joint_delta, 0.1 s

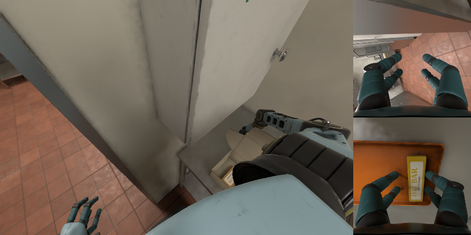R joints -14 66 -14 54 87 -53 -47, 252 -647 23, 0 0 -100, 98 20 0, 52, tips 19 -34 131, 19 34 131, -19 34 131, -19 -34 131. L joints -23 78 -43 132 -47 -31 96, 332 199 156, 72 -38 -58, -51 26 -82, 40, tips 19 28 131, 19 -28 131, -19 -28 131, -19 28 131. Torso joints 859. Base. Head -31 50. Camera 117 -41 754, 54 -33 -77, -52 -85 0

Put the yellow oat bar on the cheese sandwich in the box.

R507495496494495501498499t500500500i500500500m500500500r500500500 L500500500500499500501501t500500500i500500500m500500500r500500500 B500500500 E501500
